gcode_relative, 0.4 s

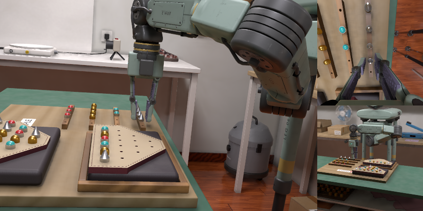R 571 -55 52, 0 0 -100, -100 5 0, 23. Camera 671 789 258, -16 -96 -21, -99 15 9

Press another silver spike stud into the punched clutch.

G91 G1 X-0.4 Y0.0 Z-1.6 A0.0 B0.0 C0.0 S0.0
